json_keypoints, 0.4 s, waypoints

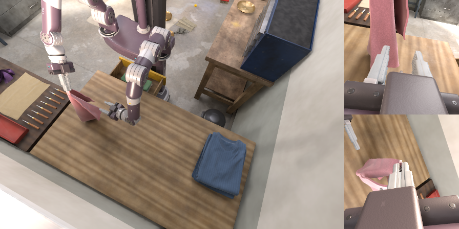R 546 -82 1177, 61 37 -70, 79 -24 56, 3. L 506 31 984, 0 -97 -26, -100 0 -1, 43. Base. Camera 705 518 1884, -35 -10 -93, -43 90 7
{"right": {"points": [473.4, -126.2, 1261.7, 537.3, -79.1, 1171.1, 555.2, -84.5, 1183.7]}, "left": {"points": [505.2, 146.5, 1015.1, 474.4, 30.6, 983.6, 537.0, 30.7, 984.1]}, "base": [0.0, 0.0, 0.000]}

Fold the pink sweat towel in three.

{"right": {"points": [473.4, -126.3, 1261.7, 538.3, -79.4, 1171.8, 554.2, -84.2, 1183.0]}, "base": [0.1, 0.0, 0.000]}
